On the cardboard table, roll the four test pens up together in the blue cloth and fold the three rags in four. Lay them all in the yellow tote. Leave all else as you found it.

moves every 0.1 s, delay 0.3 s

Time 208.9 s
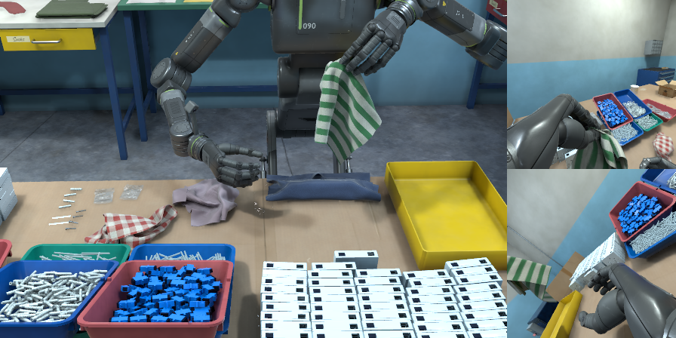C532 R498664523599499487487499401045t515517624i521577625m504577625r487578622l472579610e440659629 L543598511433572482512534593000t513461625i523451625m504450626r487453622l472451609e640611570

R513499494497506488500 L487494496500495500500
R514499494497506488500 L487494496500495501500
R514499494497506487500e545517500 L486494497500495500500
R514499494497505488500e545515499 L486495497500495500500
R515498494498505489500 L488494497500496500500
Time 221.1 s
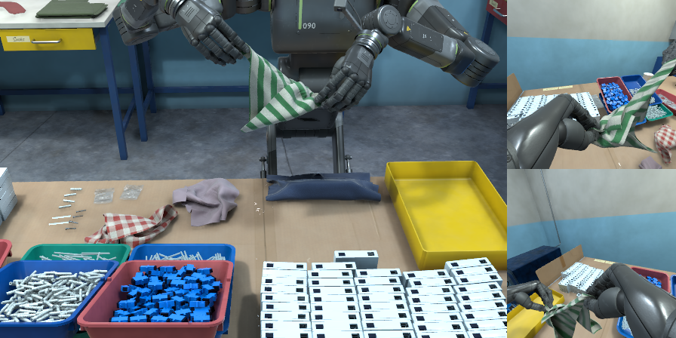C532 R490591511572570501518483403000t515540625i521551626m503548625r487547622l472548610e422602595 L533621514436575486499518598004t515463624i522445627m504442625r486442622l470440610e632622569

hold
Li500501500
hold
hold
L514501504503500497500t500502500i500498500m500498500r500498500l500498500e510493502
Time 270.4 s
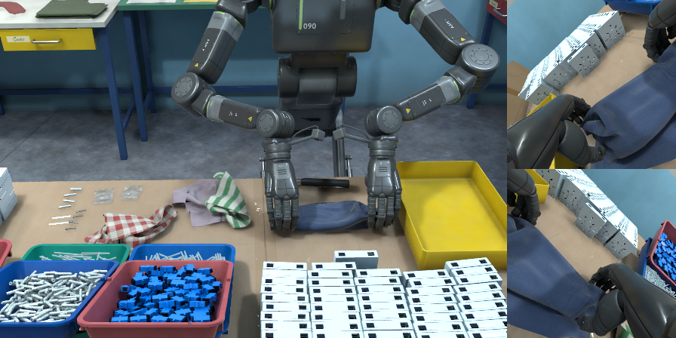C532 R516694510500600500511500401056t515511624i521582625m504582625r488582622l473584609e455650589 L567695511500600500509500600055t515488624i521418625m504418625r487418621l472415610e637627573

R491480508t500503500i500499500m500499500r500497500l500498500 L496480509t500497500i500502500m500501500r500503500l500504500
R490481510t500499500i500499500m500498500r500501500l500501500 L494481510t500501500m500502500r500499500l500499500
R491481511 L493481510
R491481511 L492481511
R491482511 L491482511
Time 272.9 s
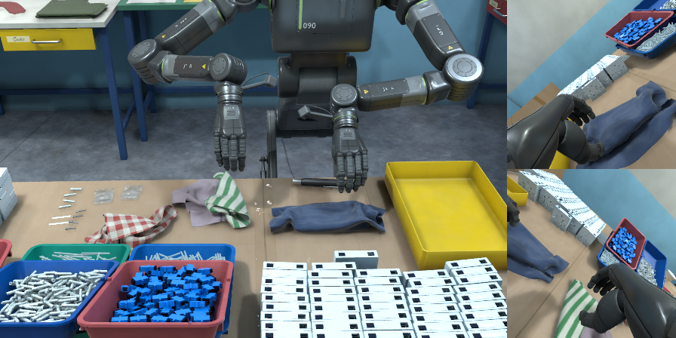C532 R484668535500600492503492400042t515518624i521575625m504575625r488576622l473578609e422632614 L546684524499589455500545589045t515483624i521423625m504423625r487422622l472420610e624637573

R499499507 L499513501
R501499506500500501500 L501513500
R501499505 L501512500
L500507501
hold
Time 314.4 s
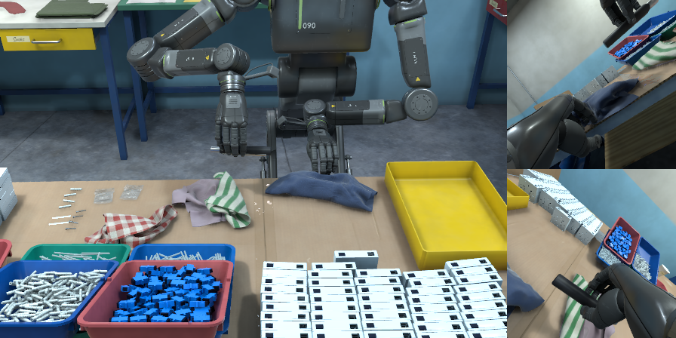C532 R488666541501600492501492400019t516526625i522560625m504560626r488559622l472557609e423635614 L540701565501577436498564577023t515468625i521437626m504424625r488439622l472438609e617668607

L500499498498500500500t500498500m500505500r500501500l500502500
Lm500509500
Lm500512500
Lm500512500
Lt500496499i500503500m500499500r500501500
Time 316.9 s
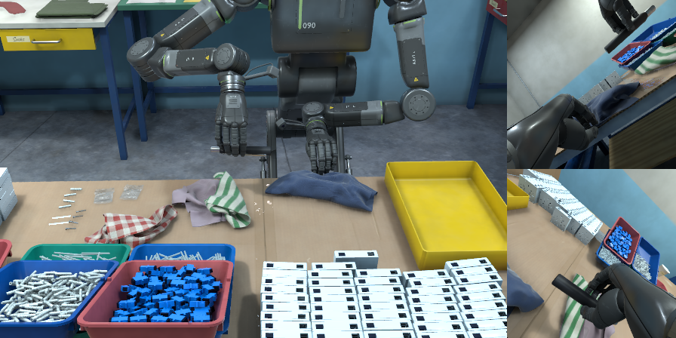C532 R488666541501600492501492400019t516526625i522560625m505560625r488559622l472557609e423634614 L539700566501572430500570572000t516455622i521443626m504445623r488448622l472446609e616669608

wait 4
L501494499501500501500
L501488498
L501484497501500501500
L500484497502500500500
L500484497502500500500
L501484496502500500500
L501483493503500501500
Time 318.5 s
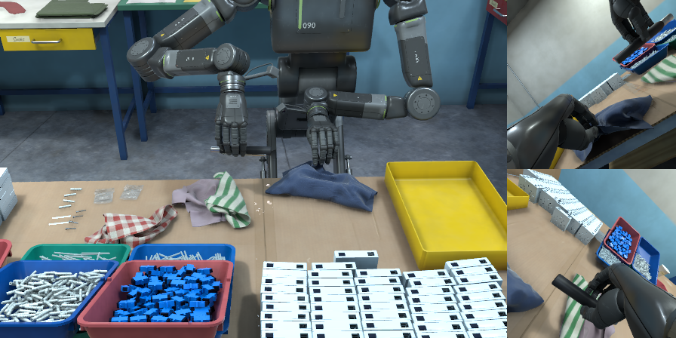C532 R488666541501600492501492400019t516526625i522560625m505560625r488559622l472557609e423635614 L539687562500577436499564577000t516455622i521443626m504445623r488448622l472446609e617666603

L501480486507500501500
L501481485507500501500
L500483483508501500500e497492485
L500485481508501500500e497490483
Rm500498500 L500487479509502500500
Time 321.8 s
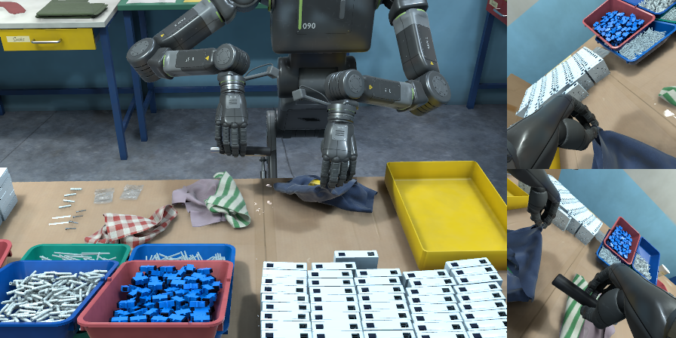C532 R488666541501600492501492400019t516526625i522560625m505560626r488559622l472557609e423635614 L538674510490599503512498599000t516455622i521443626m504445623r488448622l472446609e609646576

L502512481506502502500
L501512482506502502500
L502511483505501502500
L502507490
L501501497500500501500
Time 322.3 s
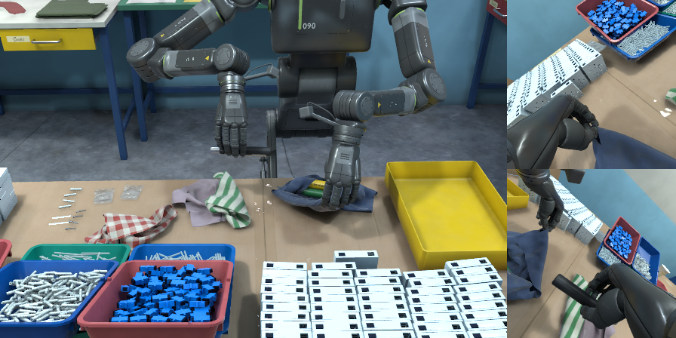C532 R488666541501600492501492400019t516526625i522560625m505560626r488559622l472557609e423635614 L538680501487598513515489598000t516455622i521443626m504445623r488448622l472446609e604642573

L501499501
hold
hold
hold
hold
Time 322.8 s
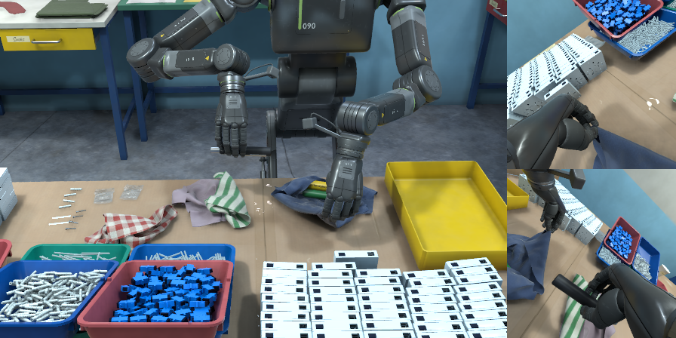C532 R488666541501600492501492400019t516526625i522560625m505560626r488559622l472557609e423635614 L539683497485598516516486598000t516455622i521443626m504445623r488448622l472446609e602641572

hold
L500505501500499498500
L500512500500498497500
L499515501500498496500
L500515501499497496500
L500515501499497496500
L501514501499497496500
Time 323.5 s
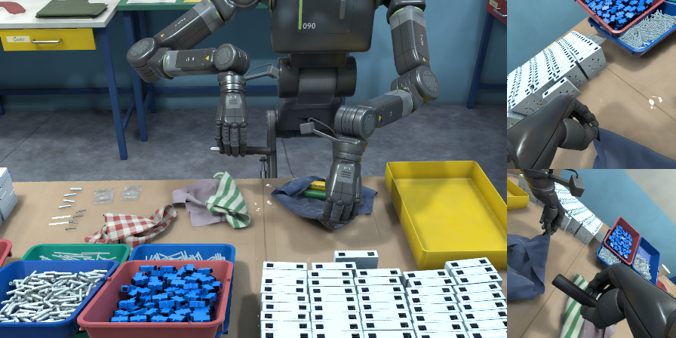C532 R488666541501600492501492400019t516526625i522560625m505560626r488559622l472557609e423635614 L538688497489598516513486598000t516455622i521443626m504445623r488448622l472446609e600641573

L501508501
L501503501
hold
hold
hold
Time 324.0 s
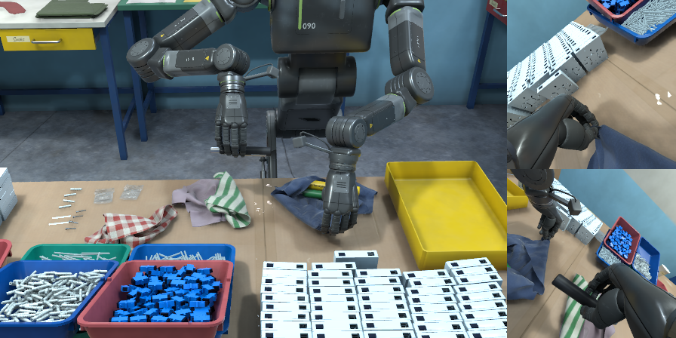C532 R488666541501600492501492400019t516526625i522560625m505560626r488559622l472557609e423635614 L538693497493599514509486599000t516455622i521443626m504445623r488448622l472446609e597642573

hold
hold
L500498501
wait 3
Lt501492497i499509497m500499501r500499500l500499501
Lt500503500i500500499m500494501r499492501l499492501
Lt500516502i500491500m500488502r500485500l500487500
Lt500520502i500488500m500487501r500488500l501485500
Lt500517501i500489500r501490499
Ll500494500
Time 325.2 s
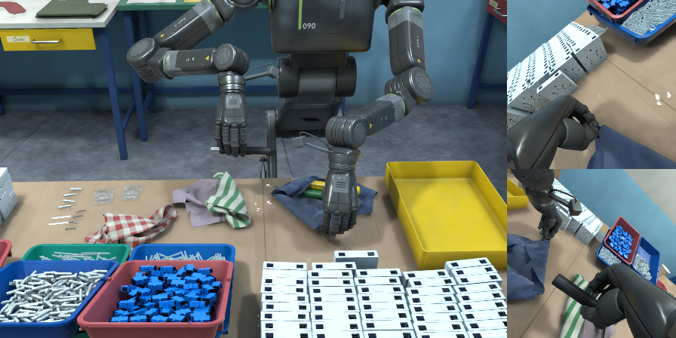C532 R488666541501600492501492400019t516526625i522560625m505560626r488559622l472557609e423635614 L538693497493599514509486599004t515459623i521442625m504439625r487441622l472439610e597642573

Lt500503500r500496500
hold
hold
hold
L502490502499500499500t500505500i500495500m500495500r500495500l501495500
L504480502498500499500
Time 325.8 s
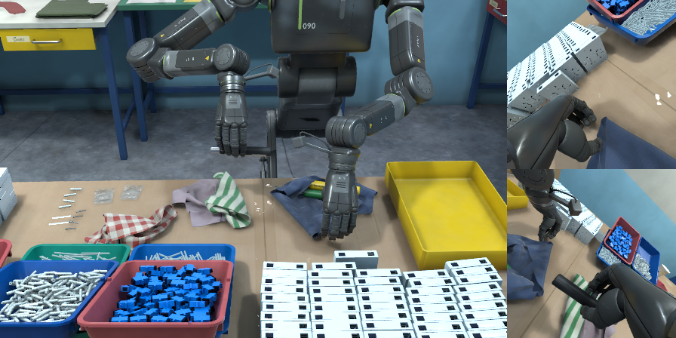C532 R488666541501600492501492400019t516526625i522560625m505560626r488559622l472557609e423635614 L538693497493599514509486599031t515476624i521431625m504431625r488430622l472428610e597642573

L505475503496500498500
L505476506496500498500e512497498
L505478514496501498500
L507480521496502498500
L507483529496502498500
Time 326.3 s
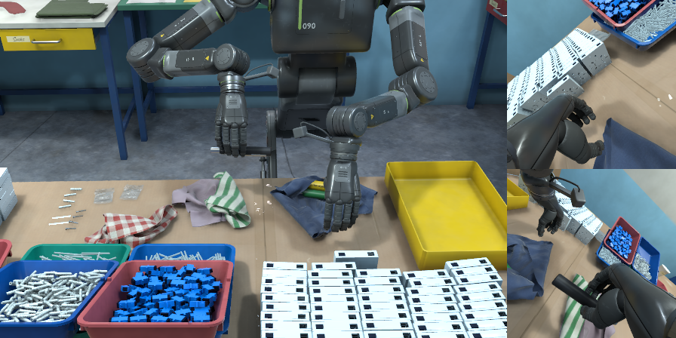C532 R488666541501600492501492400019t516526625i522560625m505560626r488559622l472557609e423635614 L540684499495599509509491599040t515481624i521426625m504426625r488425622l473423610e601641573

L507483531496502498500
L507484532497502498500
L507486532497502498500
L506491533498501499500
L504496535
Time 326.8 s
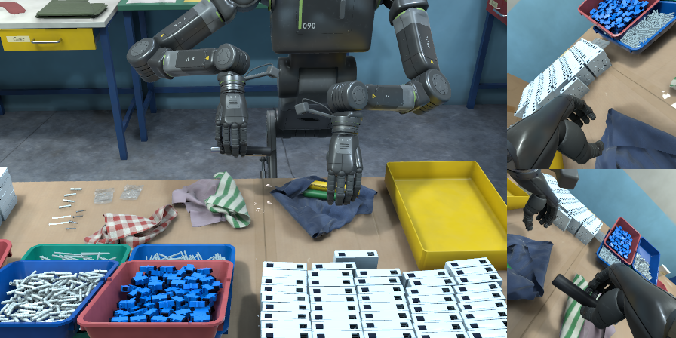C532 R488666541501600492501492400019t516526625i522560625m505560626r488559622l472557609e423635614 L543676511499600502512498599040t515481624i521426625m504426625r488425622l473423610e611645577

L503501535e511509511
L502503536e510508511
L502503535
L502503533
L502502521
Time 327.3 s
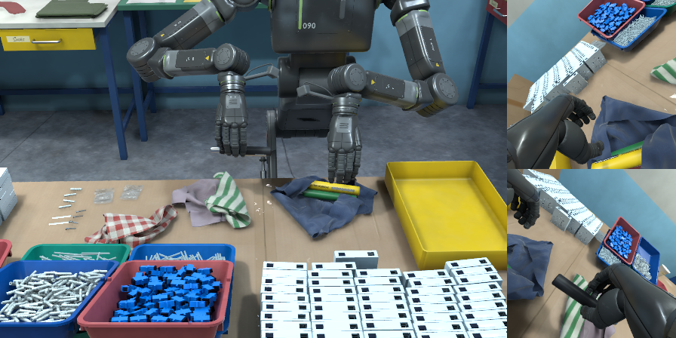C532 R488666541501600492501492400019t516526625i522560625m505560626r488559622l472557609e423634614 L545674529500600500513500599040t515481624i521426625m504426625r488425622l473423610e618650582

hold
L500500501
L500499500500500500500
hold
L500503501500502500500t500496500i500504500m500505500r500505500l500503500
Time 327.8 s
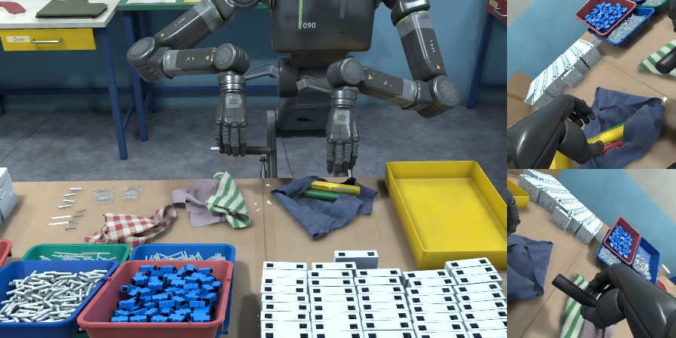C532 R488666541501600492501492400019t516526625i522560625m505560626r488559622l472557609e423634615 L545675538500600501513500599040t515481624i521426625m504426625r488425622l473423610e620653586

L499512502500506500500
L498519503500508500500t500497500i499500500m501500500l500504500
L497521502499509500500t500492499i500503500m500501500r500501500
L497518502499508500500t500499500i500501500
L498517502500506500500t500493498i500504499m500504499
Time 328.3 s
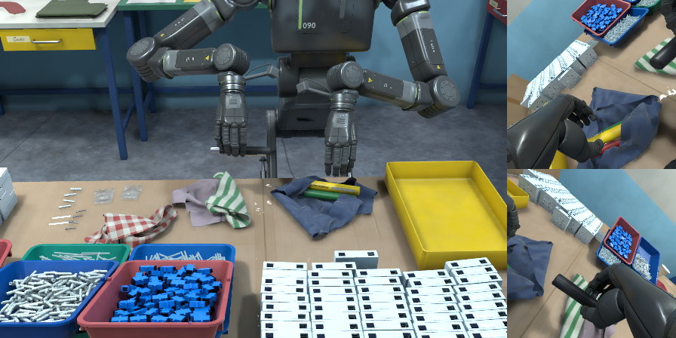C532 R488666541501600492501492400019t516526625i522560625m505560626r488559622l472557609e423634615 L545680538500600501519499598033t515477624i521429625m504429625r488430622l473426610e621654587

L500514501500503500500t500503500i500500501m500501500
L501512501i500500501
L501511501t500504501
L501511501
L501509500
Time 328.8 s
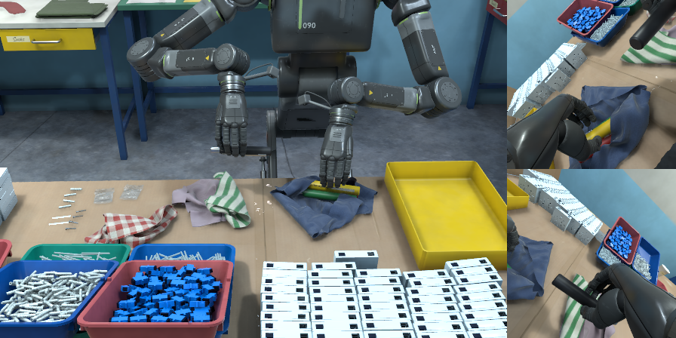C532 R488666541501600492501492400019t516526625i522560625m505560626r488559622l472557609e423634615 L544688539500600500528500596029t515475624i521430626m504431625r488430622l473427610e623656590

L501504500
hold
hold
Lt500498500i500505499m500503500r500503500l500502500
Lt500496500i500507499m500505500r500505500l500504500
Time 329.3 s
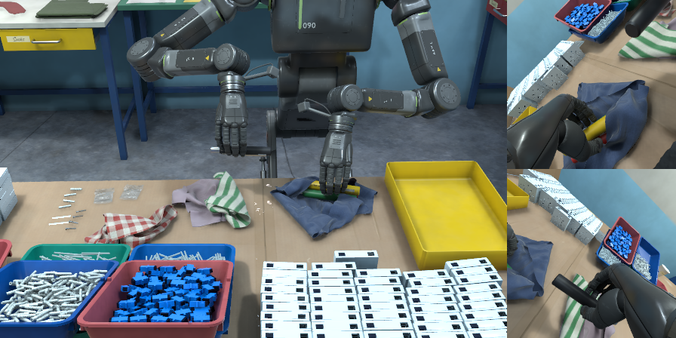C532 R488666541501600492501492400019t516526625i522560625m505560626r488559622l472557609e423634615 L544692539500600500528500596031t515476624i521431626m504431625r488430622l473427610e623657591

Lm500505500r500505500
Lt500496500i500505500m500505500r500505500l500505500
Lt500501500i500499500m500505500r500505500l500505500
Rt502515496m499498499 Li500499500m500501500r500506500l500506500
Lt500494499i500503499m500502499r500501500l500507500
Lt500487497i500507498m500502498r500502499
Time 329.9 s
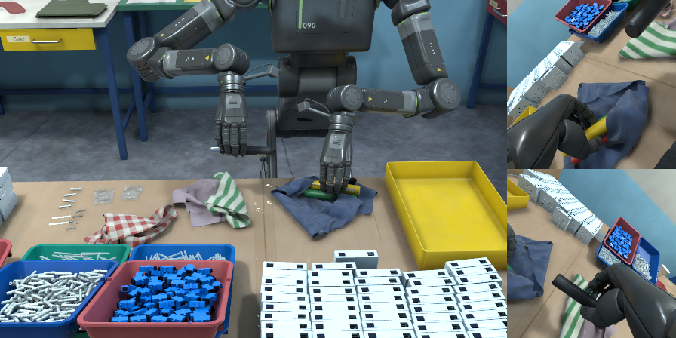C532 R488666541501600492501492400019t516526625i522560625m505560626r488559622l472557609e423634615 L544692539500600500528500596022t515474624i521437625m504437626r488436622l473434610e623657591

Lt501484496i500508498m500503498r500503499
Lr500503499
Lm500503499
hold
Rt500515496i499490496
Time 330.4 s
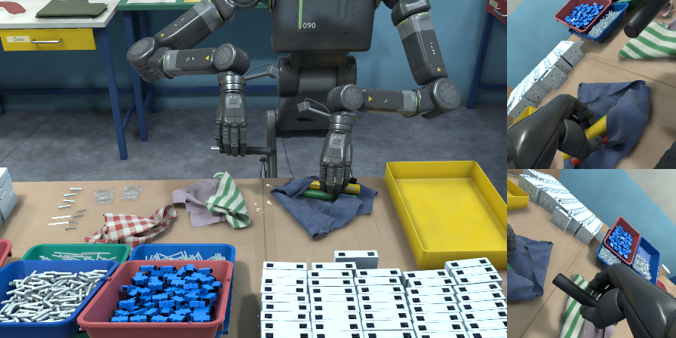C532 R488666541501600492501492400019t517527625i522560625m504560626r488558622l472557609e423634615 L544692539500600500528500596020t516472624i521437625m504438625r487438622l473441610e623657591

hold
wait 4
L501499499
hold
Rt499515496
hold
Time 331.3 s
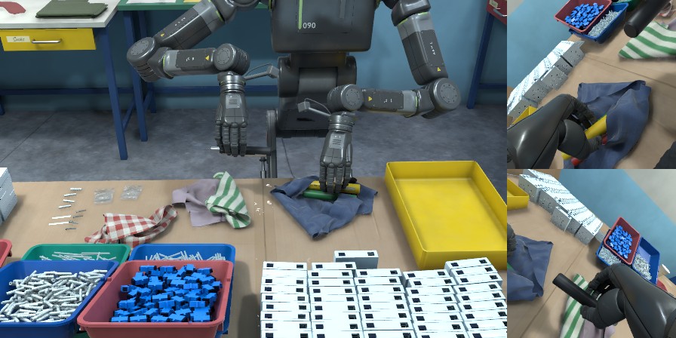C532 R488666541501600492501492400019t516527625i521560625m504560626r488558622l472557609e423634615 L544692539500600500528500596020t516472624i521437625m504438625r487438622l473441610e623657591

hold
L503494501e504497497
L505489500e506495496
L507486499e507495496
L508486500
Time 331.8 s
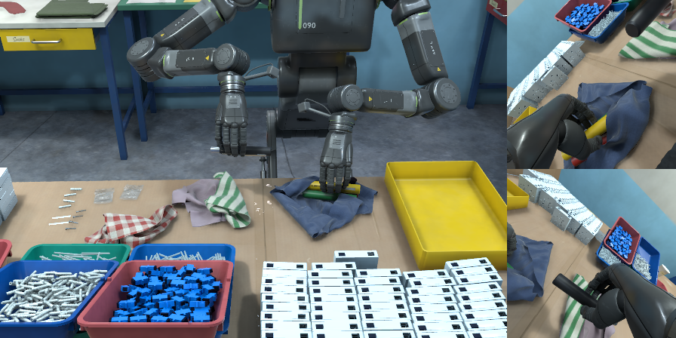C532 R488666541501600492501492400019t516527625i521560625m504560626r488559622l472557609e423635614 L544692539500600500528500596020t516472624i521437625m504438625r487438622l473441610e623657591

L510485500500499500500
L513483499500498501500
L518482498500497500500
L521480497500496500500
L522480498500495500500
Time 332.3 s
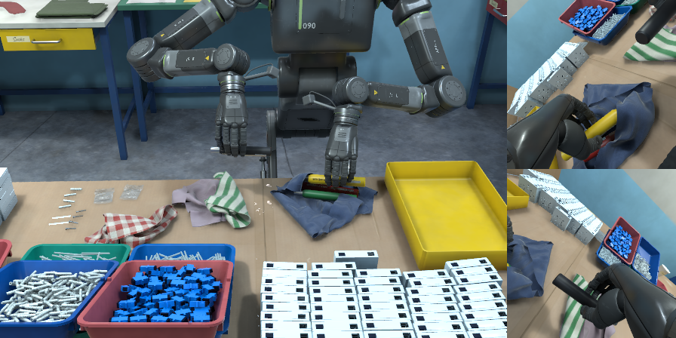C532 R488666541501600492501492400019t516527625i521560625m504560626r488559622l472557609e423635614 L548684538500600500527500596020t516472624i521437625m504438625r487438622l473441610e627654590

L520481498500495500500
L514488499
hold
hold
hold
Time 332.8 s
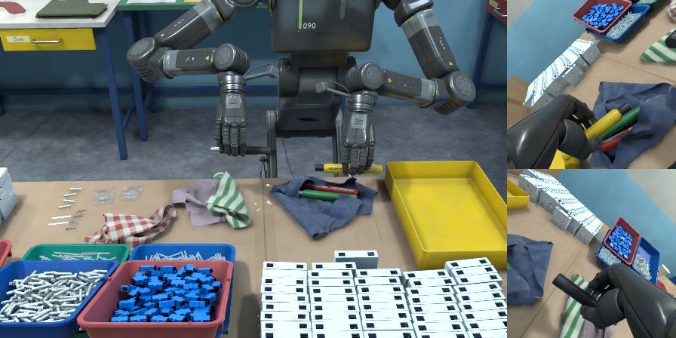C532 R488666541501600492501492400019t516527625i521560625m504560626r488559622l472557609e423635614 L557676537500600500520500598020t516472624i521437625m504438625r487438622l473441610e632651589

L515498493500499500500
L529498486500497500500
L538498482500496500500e525489506
L537498483500497501500e524488506
L537498482500497500500e523488507
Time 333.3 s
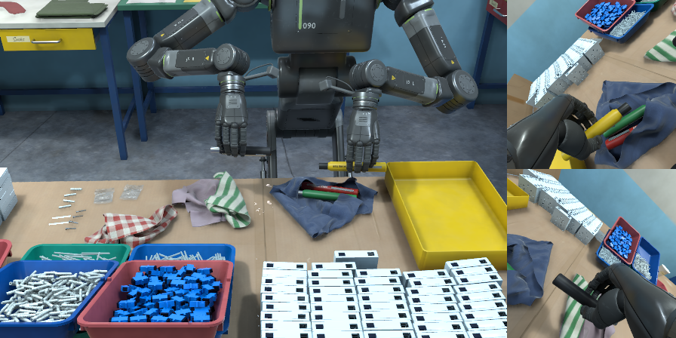C532 R487666541501600492501492400019t516527625i521560625m504560626r488559622l472557609e423635614 L561675535500600500519500598020t516472624i521437625m504438625r487438622l473441610e636650590

L536498483500496500500e520490507
L536498483500496500500
L537498483500497500500
L536498483500497500500
L535499482500496500500
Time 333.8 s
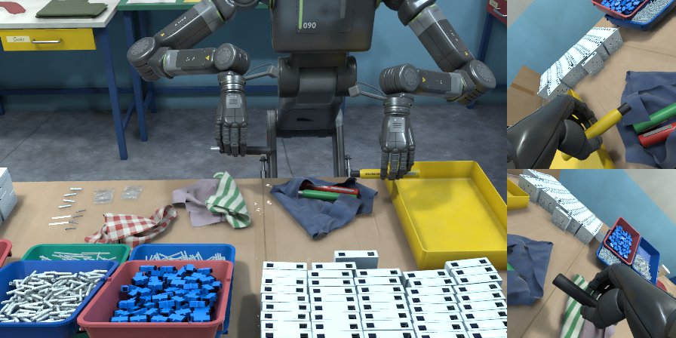C532 R488666541501600492501492400019t516527625i521560625m504560626r488559622l472557609e423634615 L580675525500600500512500599020t516472624i521437625m504438625r487438622l473441610e647644593

L532502481500496500500t499486497i499508498
L530506481499496500500
Rt498514496 L526508480499497500500
L525510480500497500500
L524510480500496500500
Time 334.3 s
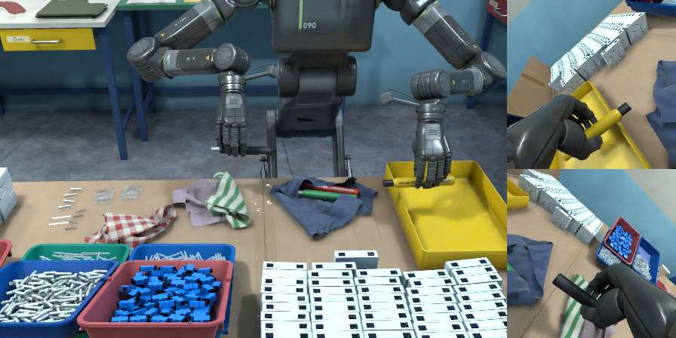C532 R488666541501600492501492400019t516527625i521560625m504560626r488559622l472557609e423634615 L599676514500600500505500600020t516472624i521437625m504438625r487438622l473441610e653641596

L523510481500496500500
L519510484499497500500
L513511488499498500500
L507513495
Rt500515497 L502513499
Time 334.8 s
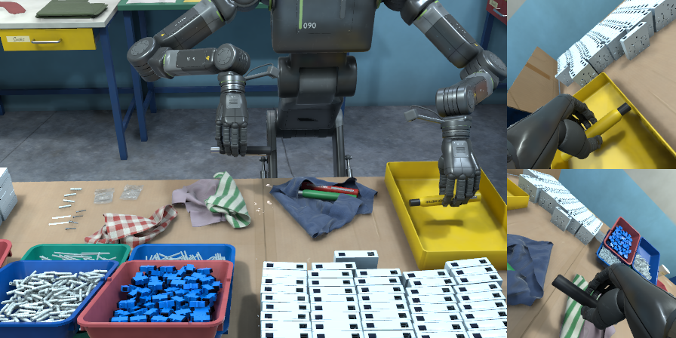C532 R488666541501600492501492400019t515526625i521559625m504560626r488559622l472557609e423634615 L610682504499600500500500600020t516472625i521437625m504437625r487438622l473441610e653640594

L500513501500500499500
L500513501
L500514501
L500514501
L500514500
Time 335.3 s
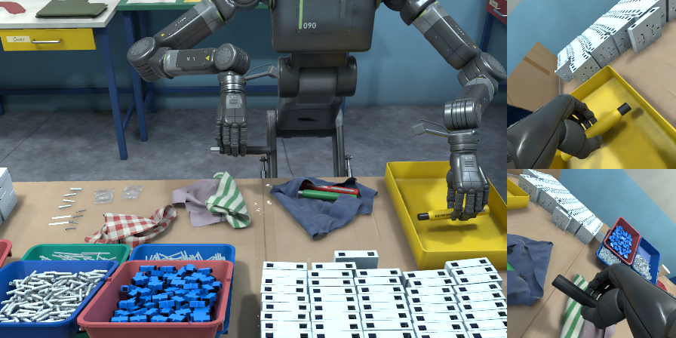C532 R488666541501600492501492400019t515526625i521559625m504560626r488559622l472557609e423634615 L612688502500600500499500600020t516472625i521437625m504437625r487438622l473441610e651642595

L500513501
L500508501
hold
hold
Lt499490497i500506498r500501500
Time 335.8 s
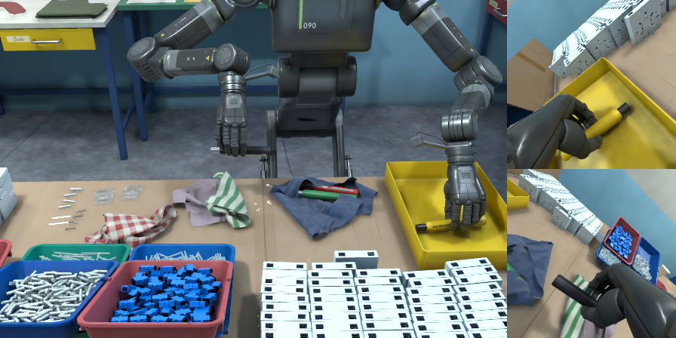C532 R488666541501600492501492400019t515526625i521559625m504560626r488559622l472557609e423634615 L612696502500600500499500600020t516472624i521437625m504437625r487438622l473441610e649644596

Rt501515496 Lt500497499i500502499m500501499
Lt500501500i500499500m500499500r500499500l500499500
Lt500501500i500499500m500498500l500498500
Lt500502500i500498500m500498500r500498500l500497500
Lt500502500i500498500m500497500r500497500l500497500
Lt500505500i500494500m500494500r500493500l500493500
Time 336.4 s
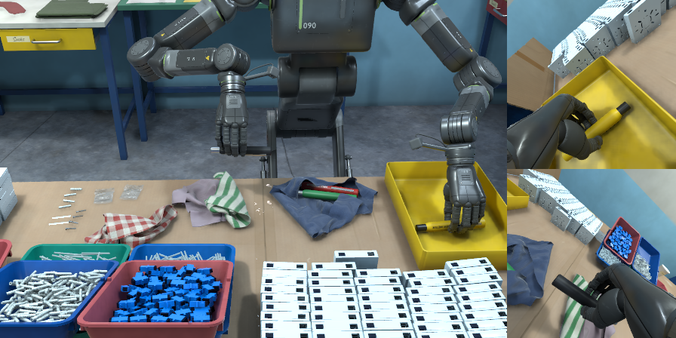C532 R488666541501600492501492400019t515526625i521560625m504560626r488559622l472557609e423634615 L612696502500600500499500600023t516473625i521436625m504436625r487437622l473440610e649645596

Lt499504500i500494500m500494500r500492500l500488500
Ll500491500
Ll500494499
hold
hold
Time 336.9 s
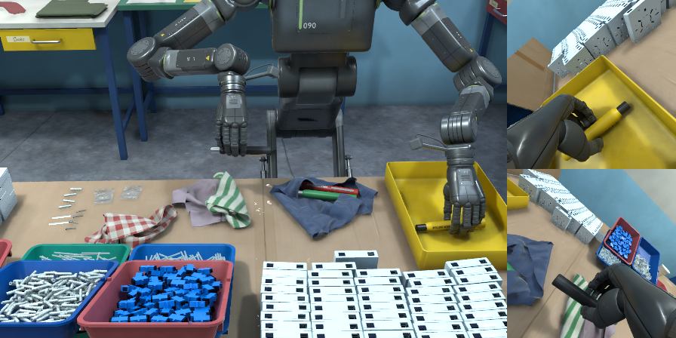C532 R488666541501600492501492400019t515526625i521560625m504560626r488559622l472557609e423634615 L612696502500600500499500600033t516478624i521429625m504430625r487429622l472429610e649645596

Lt500499500
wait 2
L500487500t500497500i500501500r501502500l500502500e505493498
L500476501t500493499i500503500m500501500
L500468500t500498500i500501500m501500500
L499470501t500501500i500501500m500501500
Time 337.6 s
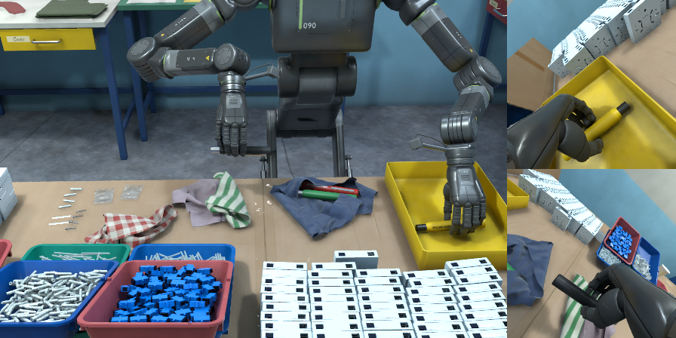C532 R488666541501600492501492400019t515526625i521560625m504560626r488559622l472557609e423634615 L612696502500600500499500600034t515477624i521428625m504429625r487428622l472426609e650644595

L496472503500501501500
L491475506
L480482512500503500500
L471488517500504500500
L466491521501505500500
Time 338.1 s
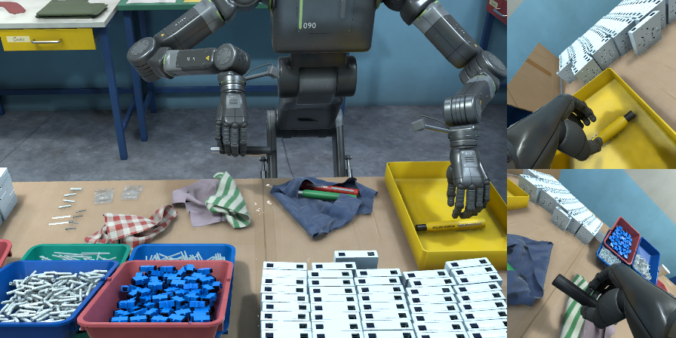C532 R488666541501600492501492400019t515526625i521560625m504560626r488559622l472557609e423634615 L611681503500600500499500600031t515475624i521430625m504430625r488430622l472428609e653639594

L465491521500505500500
L464491521500505500500
L465492521500505500500
L465494520500505500500
L464497519500505500500e488505493
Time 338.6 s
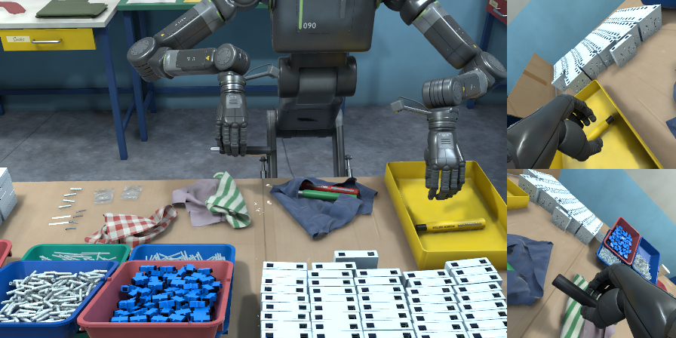C532 R488666541501600492501492400019t515526625i521560625m504560626r488559622l472557609e423634615 L596676512500600500507500600031t515476624i521430625m504430625r488430622l472428609e650642593

L463501518501504500500
L463504516501503500500
L463507516500503500500
L463509516500504500500
L464509516500504501500
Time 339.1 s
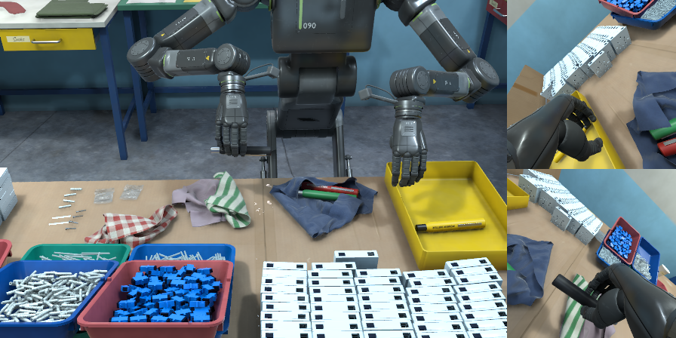C532 R488666541501600492501492400019t515526625i521560625m504560626r488559622l472557609e423635614 L575675522500600500515500599031t515476624i521430625m504430625r488430622l472428609e642645590

L463508515500503501500
L464508515500503500500
L463508515500503500500e475507495
L463508516500503500500e475507495
L466507515500503500500
